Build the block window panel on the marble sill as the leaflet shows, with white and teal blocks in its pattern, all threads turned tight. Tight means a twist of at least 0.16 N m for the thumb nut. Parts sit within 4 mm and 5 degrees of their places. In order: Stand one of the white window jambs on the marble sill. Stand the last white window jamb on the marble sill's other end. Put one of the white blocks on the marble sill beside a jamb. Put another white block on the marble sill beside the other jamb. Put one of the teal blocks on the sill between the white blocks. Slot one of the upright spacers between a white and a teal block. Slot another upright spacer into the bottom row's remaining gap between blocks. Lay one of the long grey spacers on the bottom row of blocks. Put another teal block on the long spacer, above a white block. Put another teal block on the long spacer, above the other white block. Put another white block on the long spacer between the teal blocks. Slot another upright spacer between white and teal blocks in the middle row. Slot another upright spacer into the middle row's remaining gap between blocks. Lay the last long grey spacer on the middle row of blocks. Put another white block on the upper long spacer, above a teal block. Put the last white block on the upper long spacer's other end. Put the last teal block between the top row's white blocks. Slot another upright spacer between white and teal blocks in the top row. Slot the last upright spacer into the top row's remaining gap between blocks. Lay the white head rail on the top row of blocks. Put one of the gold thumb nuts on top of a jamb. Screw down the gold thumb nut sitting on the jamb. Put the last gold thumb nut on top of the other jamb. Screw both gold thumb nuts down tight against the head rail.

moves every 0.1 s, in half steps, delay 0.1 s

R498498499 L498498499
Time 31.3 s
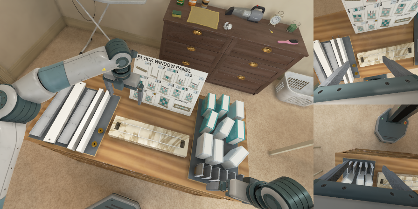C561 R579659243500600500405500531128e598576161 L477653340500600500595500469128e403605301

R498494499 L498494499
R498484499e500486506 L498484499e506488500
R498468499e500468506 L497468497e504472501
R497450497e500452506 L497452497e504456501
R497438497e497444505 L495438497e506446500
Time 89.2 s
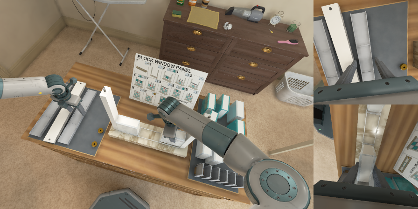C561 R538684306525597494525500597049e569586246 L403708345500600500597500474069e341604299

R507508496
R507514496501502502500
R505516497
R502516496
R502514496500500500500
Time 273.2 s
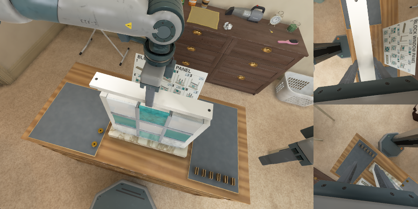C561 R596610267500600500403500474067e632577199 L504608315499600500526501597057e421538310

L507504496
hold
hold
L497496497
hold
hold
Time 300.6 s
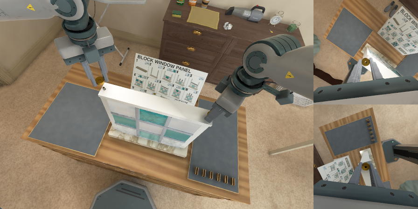C561 R555613302499600500435500424028e584517226 L460608329499600500586500550029e377554314

hold
hold
L499498496
hold
hold
hold
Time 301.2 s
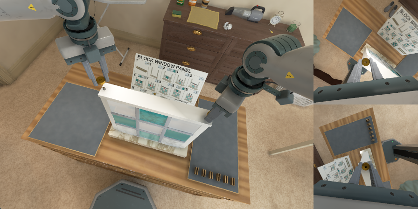C561 R555613302500600500435500424028e584517225 L461608329500600500586500551029e378554314

R499494496
hold
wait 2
R497496497500454500511e561554521 L505498488
R497496497500408500500e609606537 L509500481
R501498498500372500500e626634545 L511504478
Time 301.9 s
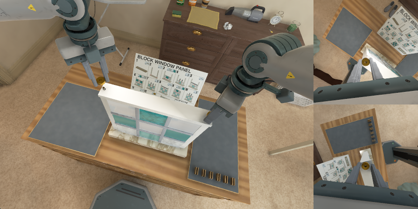C561 R554612301500600500445500416039e586518226 L461608328500600500586500551029e378554314

R508500500500364500500 L512508484
R506500498500362500500 L506510492
R499498496500360500500 L498510494
R495498495500360500500 L495508495
R495498497500360500500e522544521 L495508495
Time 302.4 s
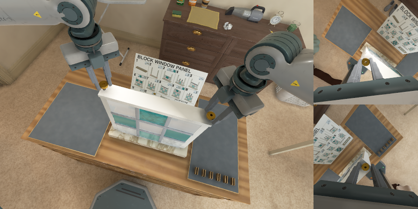C561 R556612302500600500543500410039e605540232 L463610326500600500586500550029e379554315

R498500499500360500500 L498508499
R499500498500362500500 L500508500
R499500498500366500500e515536519 L500508500
R499498498500368500500e509524512 L499508498500504500500
R499498496500368500500 L497508497500536500500e502512508
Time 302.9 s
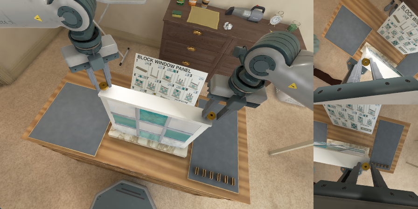C561 R555613302500600500600500490039e609549236 L462612326500600500586500550029e379555315

R498498499500366500500 L498508499500576500500e503522512
R498500501500362500500 L498508499498610501500e505532517
R498500501500360500500 L500508500498624501500e506540521
R498498499500360500500 L500510500498628501500e506542521
R498498499500360500500 L498510499500628500500e510540520
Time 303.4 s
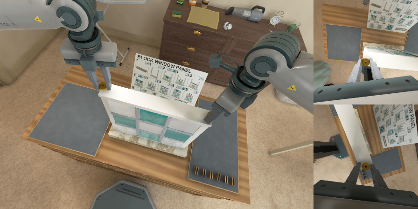C561 R555613301500600500560500580039e612555239 L462612326500600500599500490029e379558317

R499498498500360500500 L498510499500628500500e507540519
R499498498500360500500 L499510498500628500500e507540519
R499500498500362500500 L499510498498628501500e509540518
R500500500500364500500 L501510498498626501500e511540518
R499498498499398498500 L501510498500594500500
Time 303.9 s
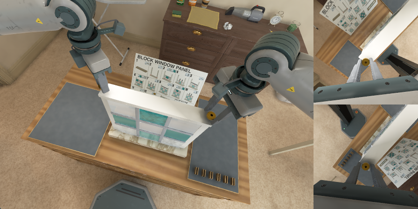C561 R555612301500600500461499592039e614562242 L462612326500600500550500413029e380565320

R499498498500442500500 L501508498500554500500
hold
hold
hold
hold
hold
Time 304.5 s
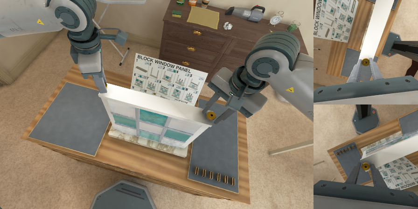C561 R555612301500600500432499573039e614565243 L462612326500600501519501402029e381568322

hold
R500500500
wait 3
R499500498499454498500e498506509 L501496498
R499500498499408498500 L501484498
R499500498500372500500 L506470498
